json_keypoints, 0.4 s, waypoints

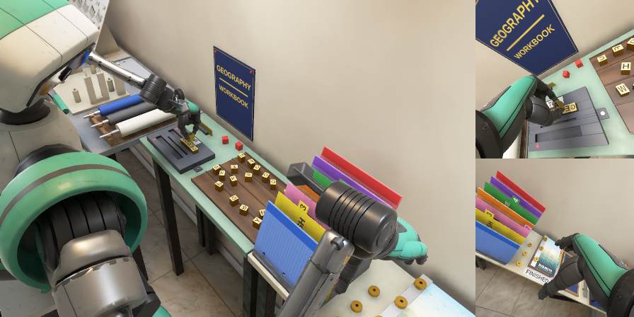R 380 -459 1093, 0 0 -100, 100 0 0, 96, tips 15 -12 123, 21 106 124, 4 106 125, -13 107 122, -28 104 102. L 459 253 882, -1 1 -100, -97 -25 1, 6, tips 15 -33 124, 16 -63 125, 6 -45 63, -10 -43 56, -22 -42 51. Base. Camera 24 -621 1585, 44 63 -64, 82 -58 0
{"right": {"points": [380.0, -459.4, 1213.0, 322.0, -459.2, 1093.0, 438.0, -459.2, 1093.0], "thumb": [14.9, -12.0, 123.1], "index": [21.1, 105.6, 124.2], "middle": [3.9, 106.3, 125.3], "ring": [-12.5, 106.7, 121.6], "little": [-28.2, 104.4, 102.2]}, "left": {"points": [459.6, 251.9, 1001.8, 446.0, 250.0, 881.9, 471.1, 256.4, 881.7], "thumb": [15.1, -32.9, 124.1], "index": [15.5, -62.7, 125.2], "middle": [6.5, -45.0, 62.9], "ring": [-10.2, -42.7, 56.0], "little": [-21.9, -41.8, 50.9]}, "base": [0.0, 0.0, 0.000]}

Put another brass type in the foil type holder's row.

{"right": {"points": [380.2, -459.4, 1212.8, 322.2, -459.4, 1092.8, 438.2, -459.3, 1092.8]}, "left": {"points": [455.9, 315.7, 977.4, 445.1, 316.7, 857.5, 465.0, 317.5, 857.4], "thumb": [16.2, -46.7, 119.6], "index": [17.4, -49.7, 121.1], "middle": [6.5, -44.5, 63.3], "ring": [-10.2, -43.7, 55.5], "little": [-21.3, -40.9, 51.5]}, "base": [-0.1, 0.4, 0.000]}
